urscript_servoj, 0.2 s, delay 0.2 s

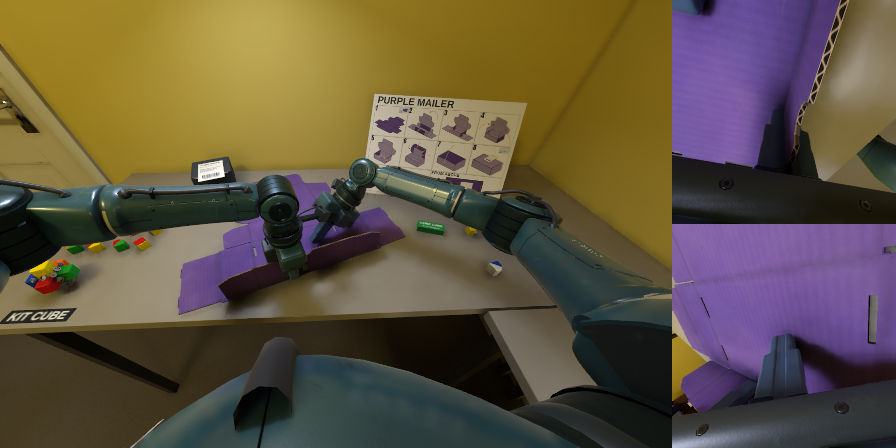R joints 67 31 -74 76 106 -69 24, 513 -52 17, -12 63 -77, 17 -75 -64, 0. L joints 89 17 -99 99 86 -80 3, 414 12 21, 2 0 -100, -98 -18 -2, 3. Torso joints 294. Base. Head -13 43. Camera 108 -18 447, 71 -16 -69, -22 -98 0
servoj([1.1737, 0.5448, -1.2936, 1.3342, 1.8503, -1.2085, 0.4117]) # right
rq_move(255) # right
servoj([1.5492, 0.3013, -1.7361, 1.7348, 1.5003, -1.4046, 0.0576]) # left
rq_move(249) # left
set_torso([0.294])
set_base([0.000, 0.000, 0.0000])
set_head([-0.2197, 0.7587])

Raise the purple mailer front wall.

servoj([1.2166, 0.5725, -1.2788, 1.4054, 1.8435, -1.2337, 0.5109]) # right
servoj([1.5498, 0.3069, -1.7311, 1.7440, 1.5186, -1.4148, 0.0401]) # left
rq_move(255) # left
set_torso([0.293])
set_base([0.000, 0.000, -0.0002])
